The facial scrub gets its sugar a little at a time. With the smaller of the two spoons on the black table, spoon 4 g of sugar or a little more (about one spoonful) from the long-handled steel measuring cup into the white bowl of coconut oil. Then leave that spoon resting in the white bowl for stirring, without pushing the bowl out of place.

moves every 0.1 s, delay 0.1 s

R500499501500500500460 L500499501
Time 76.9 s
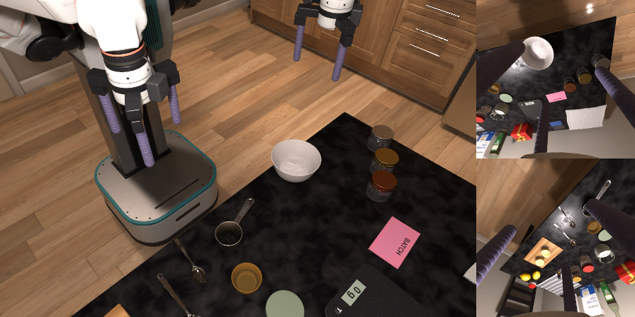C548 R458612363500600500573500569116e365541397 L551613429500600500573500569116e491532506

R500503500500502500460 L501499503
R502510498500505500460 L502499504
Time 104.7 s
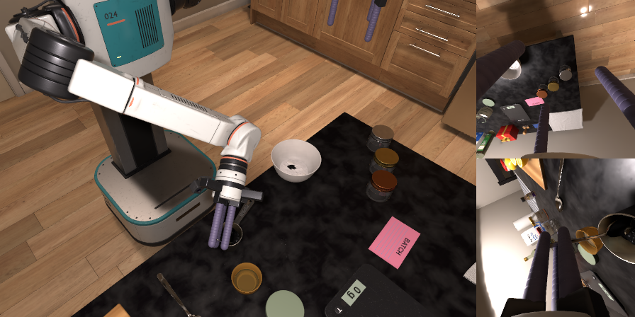C548 R488667335482551416468578554015e413585383 L577608464500600500573500568116e501530526

R498508498513500496500
R498507499510500497500
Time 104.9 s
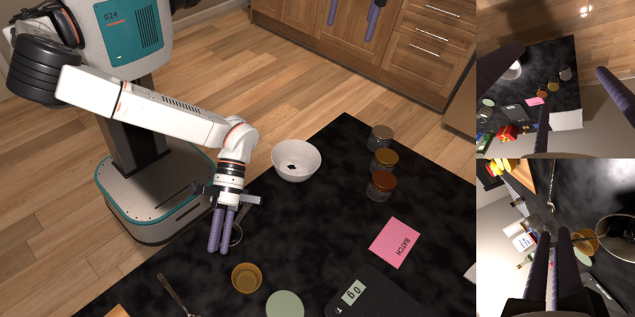C548 R488669334484561422470572562015e410586380 L577608464500600500573500569116e501530526

R499506499509500497500
R499506500509500497500
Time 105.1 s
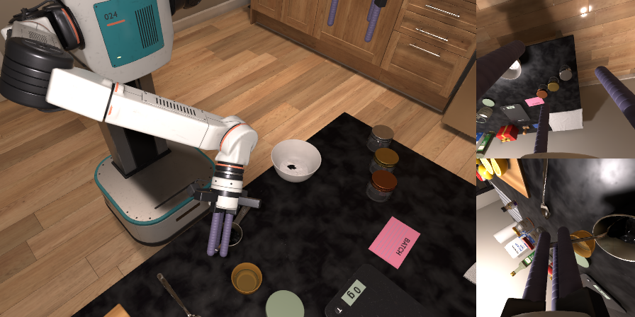C548 R488671334485567427471568568015e408586379 L577608464500600500573500569116e501530526

R499507501510500496500e490511492
R499507500510500496500
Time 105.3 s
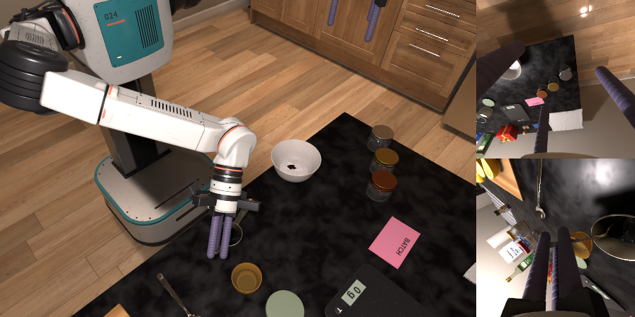C548 R488673334487574434473562574015e405588377 L577608464500600500573500569116e501530526

R498504499509499497500
R498502499509500497500
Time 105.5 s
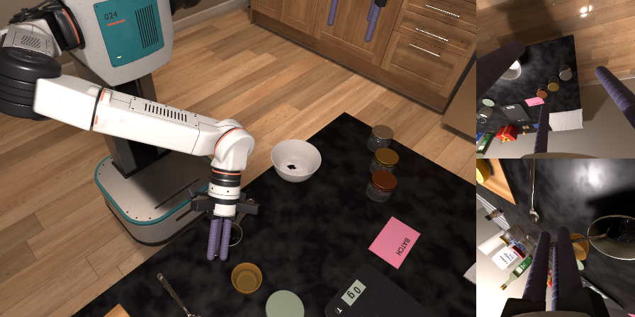C548 R488674333489577438474558577015e403589376 L577608464500600500573500569116e501530526

R498502498509500497500
R499502498509500497500
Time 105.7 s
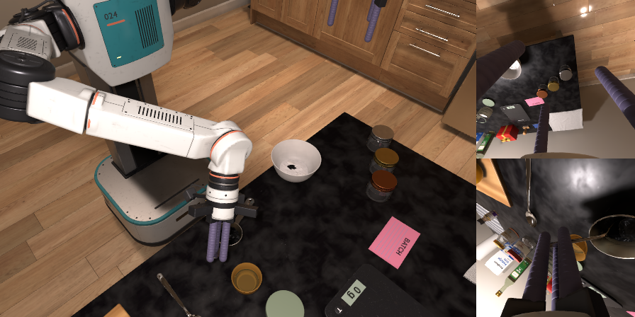C548 R488675333491583445476552582015e400590375 L577608464500600500573500569116e501530526

R498503498510500497500
R498504497512500496500
